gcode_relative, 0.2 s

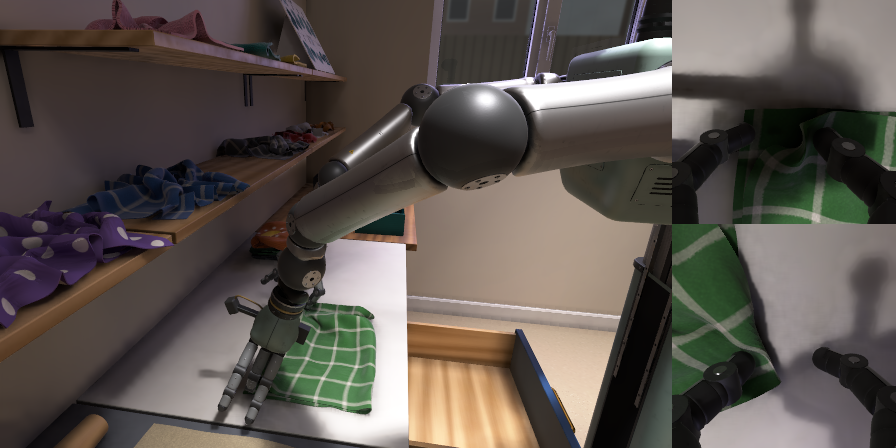R 678 -29 783, 17 16 -97, 88 -46 8, 40, tips 0 -30 145, 23 103 129, 0 28 146, -23 103 129. L 678 243 783, 35 1 -94, 0 -100 -1, 40, tips 0 30 145, 23 -102 129, 0 -28 147, -23 -103 129. Base. Camera 445 797 1268, 16 -93 -32, -98 -18 2

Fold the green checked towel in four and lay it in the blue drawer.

T1 G91 G1 X0.3 Y0.0 Z1.4 A0.0 B0.0 C0.0 S38.7
T2 G91 G1 X0.1 Y-0.3 Z0.8 A0.0 B0.0 C0.0 S40.3
